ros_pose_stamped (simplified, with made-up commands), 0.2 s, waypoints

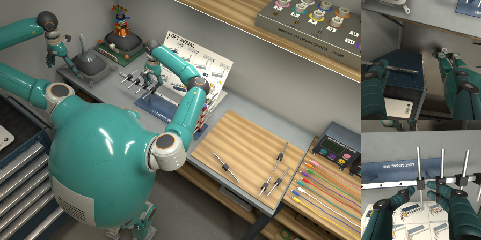R 477 87 165, 0 2 -100, 14 99 2, 24, tips 0 -21 145, 12 20 146, -12 20 146. L 215 377 334, 0 0 -100, 0 -100 0, 126, tips 0 75 145, 12 -74 147, -12 -74 147. Base. Camera -402 -456 1186, 57 24 -78, 46 -89 6
right_pose: {position: {x: 0.4769, y: 0.0872, z: 0.1655}, orientation: {x: -0.069, y: -0.998, z: -0.012, w: 0.001}}
right_gripper: {position: 0.0237}
right_thumb: {thumb_x: 0.0000, thumb_y: -0.0208, thumb_z: 0.1452}
right_index: {index_x: 0.0115, index_y: 0.0198, index_z: 0.1464}
right_middle: {middle_x: -0.0115, middle_y: 0.0202, middle_z: 0.1465}
left_pose: {position: {x: 0.2149, y: 0.3772, z: 0.3337}, orientation: {x: -1.000, y: 0.000, z: 0.000, w: 0.001}}
left_gripper: {position: 0.1261}
left_thumb: {thumb_x: 0.0000, thumb_y: 0.0751, thumb_z: 0.1454}
left_index: {index_x: 0.0115, index_y: -0.0740, index_z: 0.1466}
left_middle: {middle_x: -0.0115, middle_y: -0.0740, middle_z: 0.1466}
base: {forward: 0.0000, left: 0.0000, turn_left: 0.000}

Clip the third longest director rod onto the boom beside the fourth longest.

right_pose: {position: {x: 0.4708, y: 0.0707, z: 0.1700}, orientation: {x: -0.049, y: -0.999, z: -0.012, w: 0.001}}
right_gripper: {position: 0.0247}
right_thumb: {thumb_x: 0.0000, thumb_y: -0.0212, thumb_z: 0.1452}
right_index: {index_x: 0.0115, index_y: 0.0197, index_z: 0.1465}
right_middle: {middle_x: -0.0115, middle_y: 0.0206, middle_z: 0.1466}
left_pose: {position: {x: 0.2149, y: 0.3771, z: 0.3334}, orientation: {x: -1.000, y: 0.000, z: 0.001, w: 0.001}}
base: {forward: -0.0001, left: 0.0002, turn_left: 0.000}
